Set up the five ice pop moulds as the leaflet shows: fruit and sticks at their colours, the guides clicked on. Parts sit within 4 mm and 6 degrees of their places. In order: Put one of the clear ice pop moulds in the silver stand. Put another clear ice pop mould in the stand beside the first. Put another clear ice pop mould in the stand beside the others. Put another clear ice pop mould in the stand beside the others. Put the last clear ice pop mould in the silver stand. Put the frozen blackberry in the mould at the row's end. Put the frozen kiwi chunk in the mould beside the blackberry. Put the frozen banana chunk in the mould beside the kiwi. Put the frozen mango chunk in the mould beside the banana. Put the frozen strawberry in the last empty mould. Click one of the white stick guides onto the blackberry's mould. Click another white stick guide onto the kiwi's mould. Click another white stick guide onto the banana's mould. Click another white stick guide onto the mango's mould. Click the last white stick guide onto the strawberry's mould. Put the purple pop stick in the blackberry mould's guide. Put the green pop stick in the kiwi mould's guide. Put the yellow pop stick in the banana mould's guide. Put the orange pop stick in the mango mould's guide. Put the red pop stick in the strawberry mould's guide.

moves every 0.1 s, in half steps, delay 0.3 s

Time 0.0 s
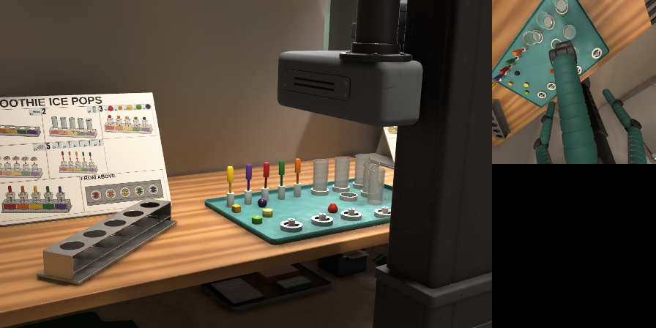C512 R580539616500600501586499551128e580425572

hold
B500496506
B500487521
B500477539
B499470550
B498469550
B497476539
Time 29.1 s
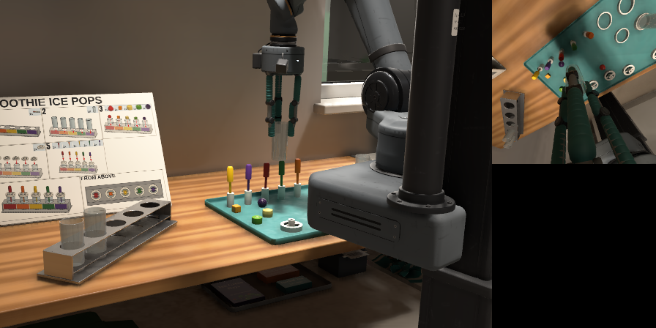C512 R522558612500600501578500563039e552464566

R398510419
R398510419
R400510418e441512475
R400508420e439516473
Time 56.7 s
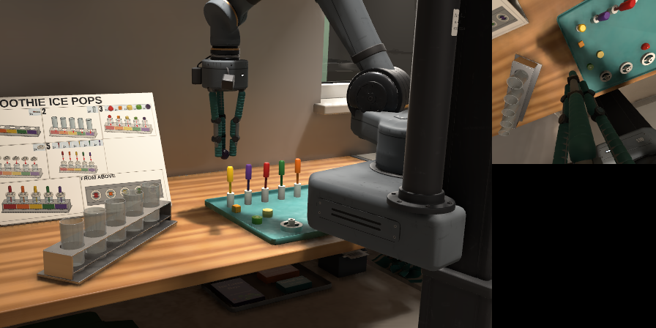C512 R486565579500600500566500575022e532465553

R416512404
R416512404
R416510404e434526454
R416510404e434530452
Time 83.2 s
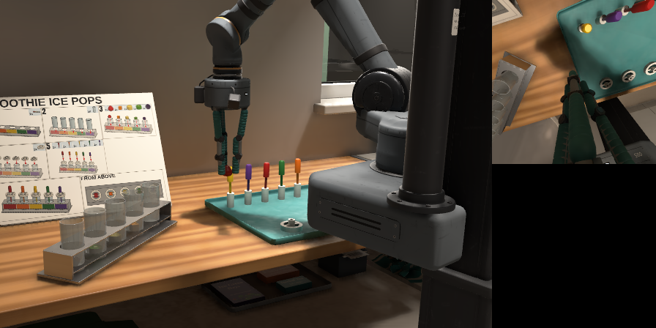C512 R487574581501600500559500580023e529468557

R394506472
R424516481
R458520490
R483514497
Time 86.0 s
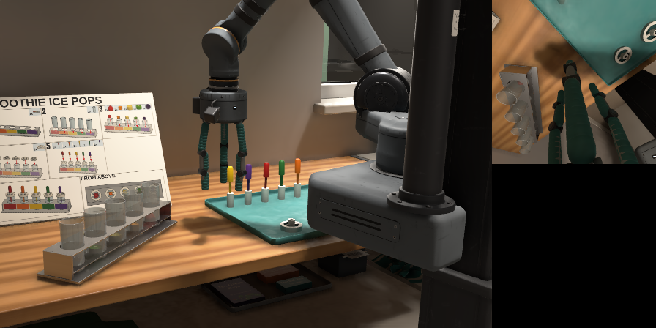C512 R491581569499600500590501544067e531467552

R593530498498530498500e545504513
R568522497500520498500e539506506
R544514497500512498500e529504502
R522508499
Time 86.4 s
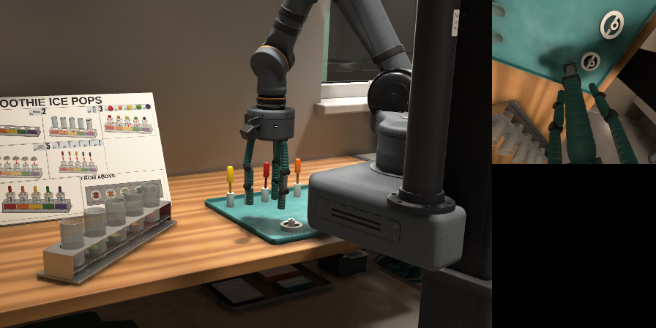C512 R516589569499600500599501513067e542465554

hold
R500500500500500500500
hold
hold
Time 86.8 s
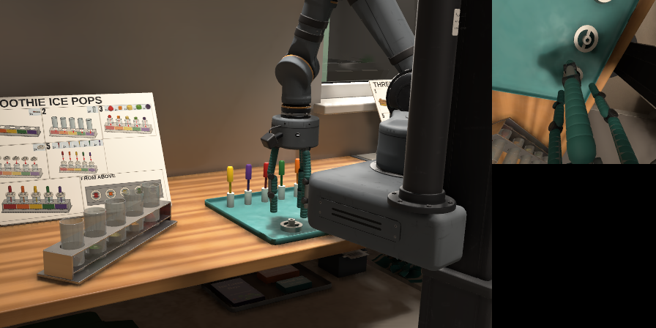C512 R526593568500600500600500502067e548466555

R498518498
R496534499500502500500e480526511
R498540498e481528511
R500534500500500500469
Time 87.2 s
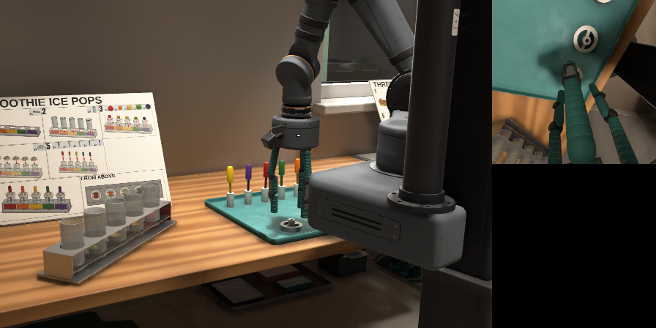C512 R527593568500600500600500502067e549466555

R500520500
hold
hold
hold
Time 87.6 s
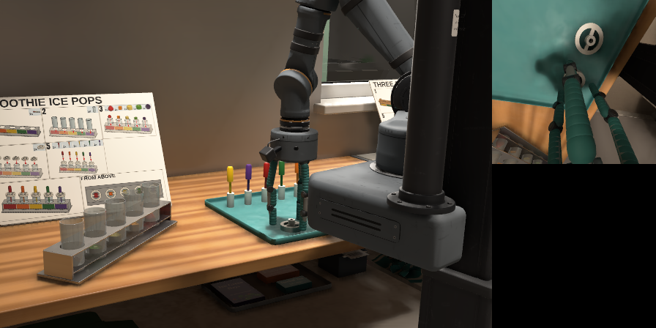C512 R526601568500600500600500501066e544472558

hold
hold
hold
R500496500
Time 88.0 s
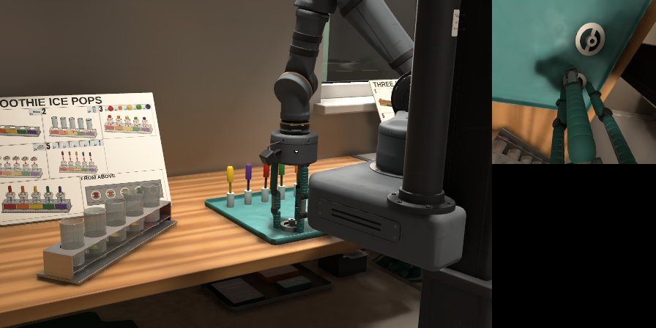C512 R526601568500600500600500501048e543472558

R498480500
R496458499
R489428494
R476406488
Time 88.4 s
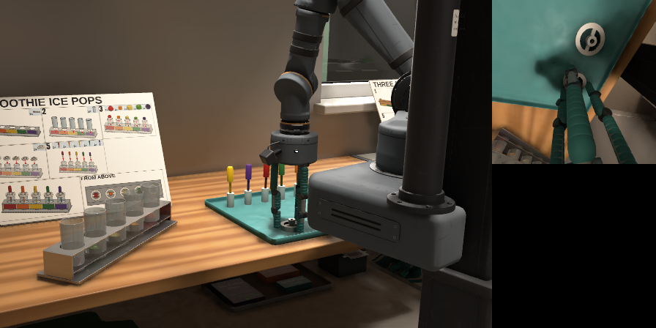C512 R526601568500600500600500501047e544472558

R448404476500492500500
R423416461500486498500
R401444451500482498500
R386470445498480498500
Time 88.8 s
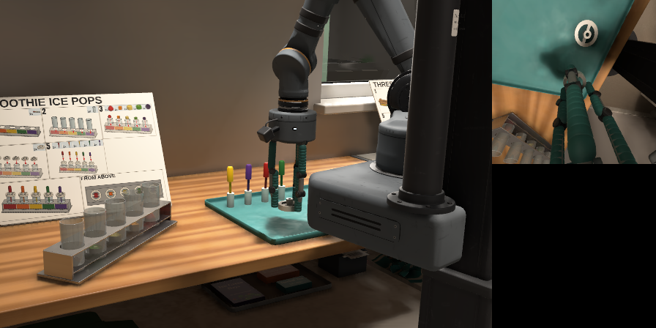C512 R523586567499600500600501501047e552464551

R380486442498476500500
R380492442498476500500
R384492441498476502500
R383492439496474503500
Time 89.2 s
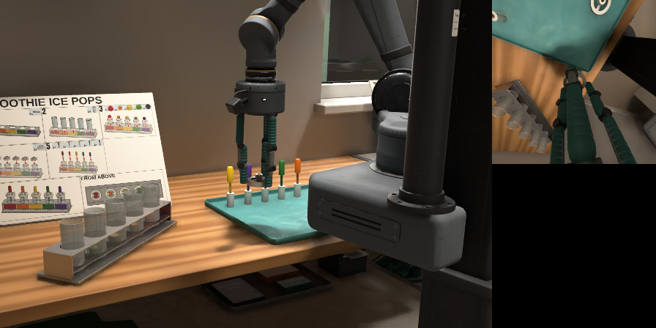C512 R504573557500600500599500514047e546461544

R381494440488474502500
R383494439478474501500
R381492440472476502500
R383492439470478503500
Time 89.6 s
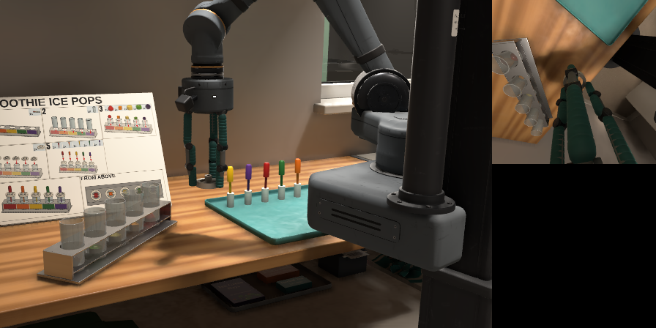C512 R478571544501600499595500532047e526465539

R383492437468478503500
R383494439468480505500
R390498444472484504500
R403504450479488505500
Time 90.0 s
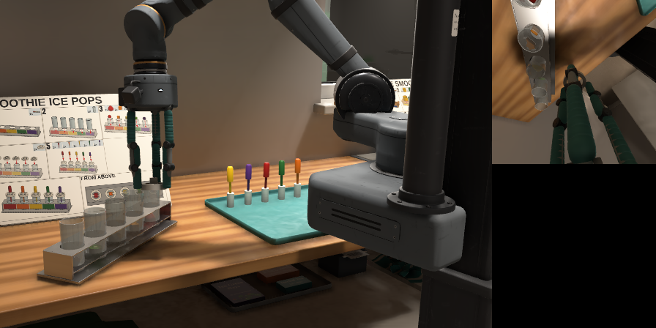C512 R453569530504598480587506548047e504475538

R430512464489492506500
R458516480495496505500
R481512495
hold
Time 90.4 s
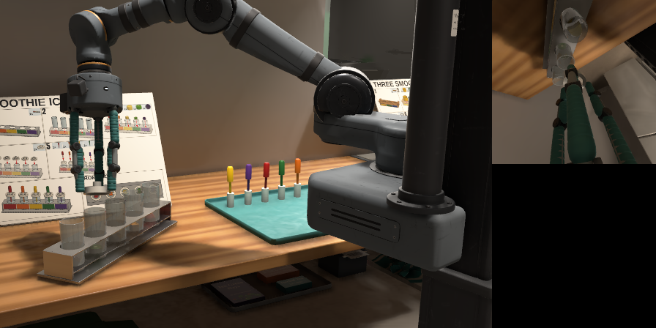C512 R432569519507593463581516557047e482492535

hold
hold
R497508482
R493516467
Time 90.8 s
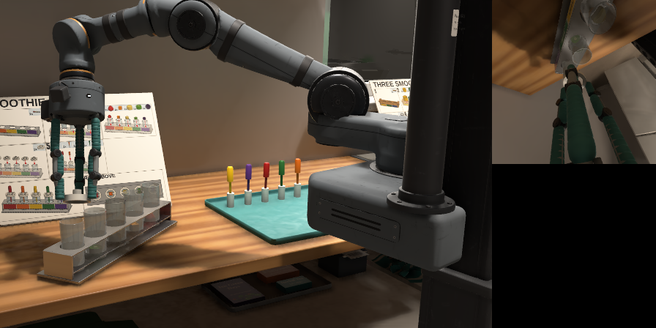C512 R424571515506591460579521558048e477497534

R492520473e492518489
R495520491e494518499
R498516500500502500500
R500510498
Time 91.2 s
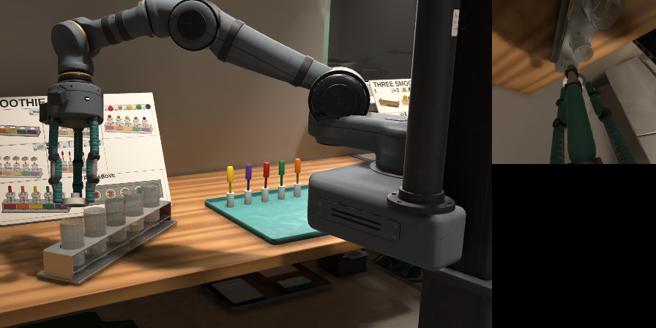C512 R424573511506591459579521558048e476497532

R501504492
R500502490
R500502490502500502500
R501504492506500501500
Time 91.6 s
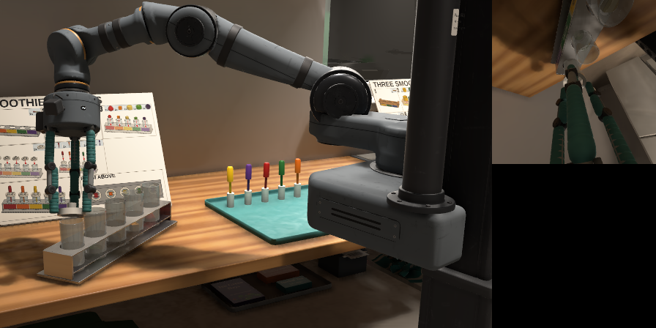C512 R423576510506591460579520558048e476500532

R503504493516500501500
R501504496529500504500
R501504496535498505500
R501504494535498505500
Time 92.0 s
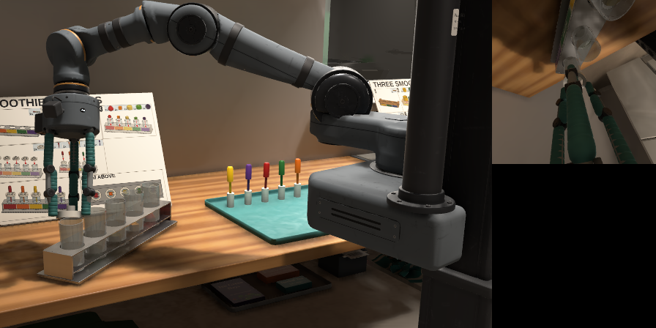C512 R423577508505592462579519558047e476499530

R501504496537500504500
R502502498535500505500
R500502498521500503500
hold
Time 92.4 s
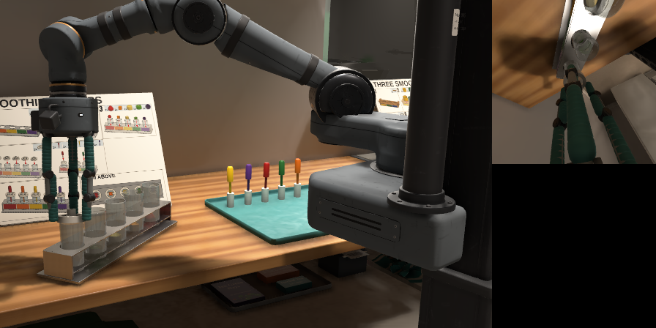C512 R423578507502599484578508562047e479493521

hold
hold
hold
R500508500
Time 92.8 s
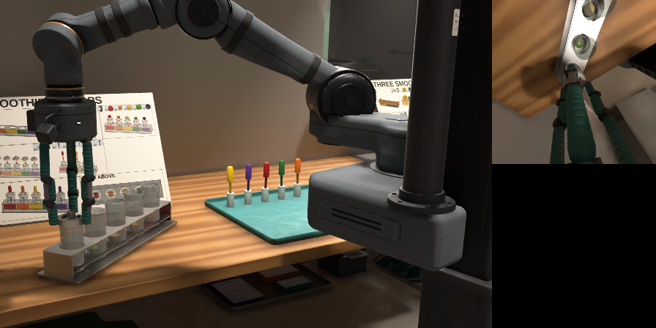C512 R423578506500600500578500562048e480492514

R500516502
R500520502
R500522500
R500524500
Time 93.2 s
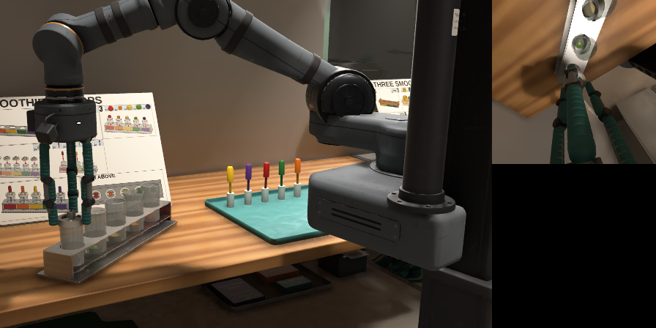C512 R423579506500600500578500562047e480492514

hold
R500510500
R500500500500500498511
R500498500
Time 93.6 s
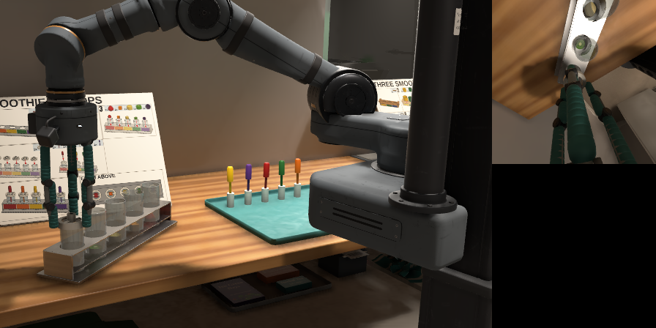C512 R423580506499600500578501562048e480492514

hold
hold
R500496500
R502480502
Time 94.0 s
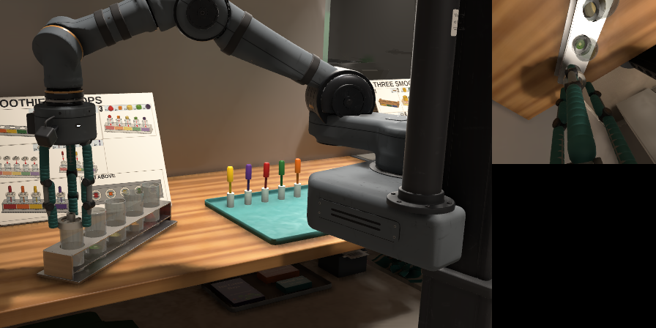C512 R423579506500600500578500562049e480492514

R507464503500500500508
R525450514500502500500
R547448527500504500500
R574470543500508500500
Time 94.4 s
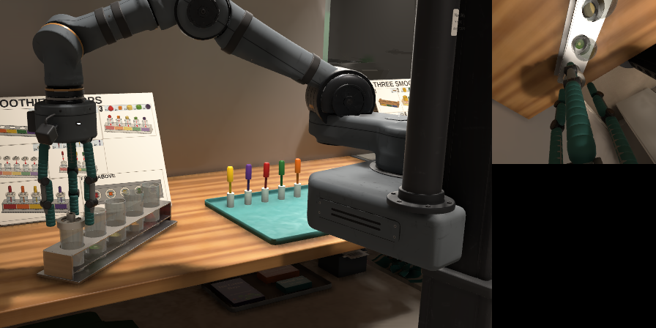C512 R423578506500600500578500562059e480491514

R595498554500512498500
R605516561500514498500
R607522562500516498500
R607524562500516498500
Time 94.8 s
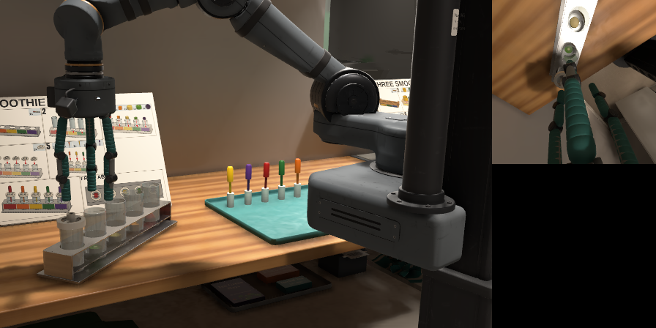C512 R433568512499600500580501560067e490481519

R607524562500518498500
R607522560500518498500e579482538
R605522561500518498500
R607522560500520498500
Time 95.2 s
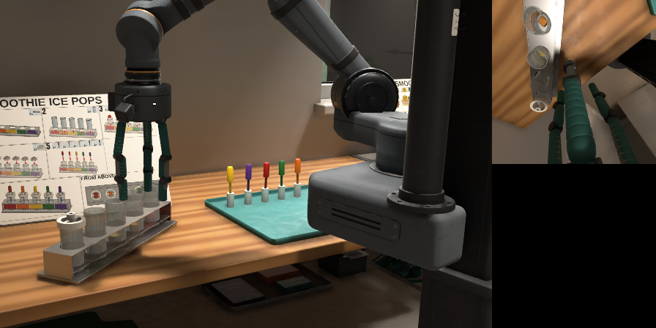C512 R453572524499600500586501551067e509473530

R605522561500520498500
R605522561500520498500
R607524560500520498500
R607524560500518498500
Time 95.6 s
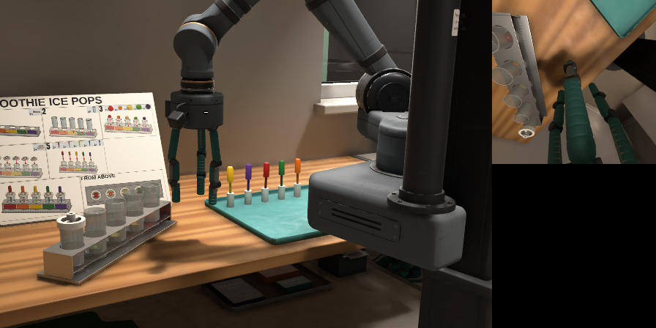C512 R479578539499600500593501537067e526469538

R605522563500518498500
R605522563500518498500
R605524561500518498500
R605524561500516498500
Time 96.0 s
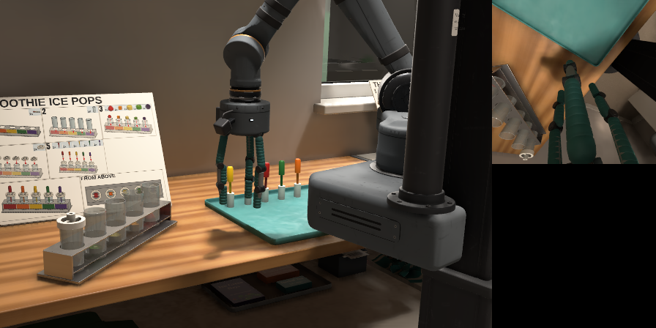C512 R502583553499600500597501523067e541466544

R605522561502516498500
R596520556502514500500
R584518548502510500500
R562514535500506498500e538510520
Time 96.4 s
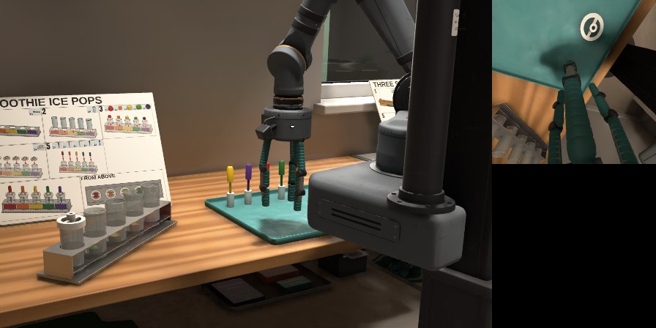C512 R524588567499600499599501510067e553465552

R540510522500504498500
R518504511
hold
hold
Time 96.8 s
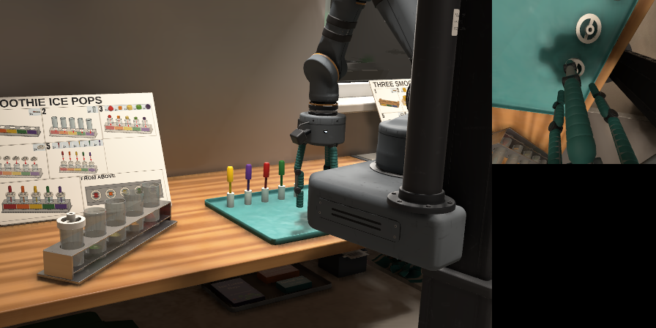C512 R543592577499600499600501502067e563467558

R500500500
R500502500
R498516500
R496532501
